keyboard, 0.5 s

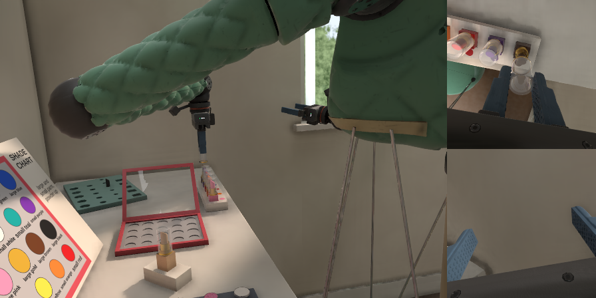R 262 151 1445, -79 -17 58, 59 -1 80, 110. L -82 239 1163, 0 100 0, -18 0 98, 25. Base. Camera 1155, -1 20 98, 100 5 0

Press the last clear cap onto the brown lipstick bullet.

L> d1 f35 w1 x8
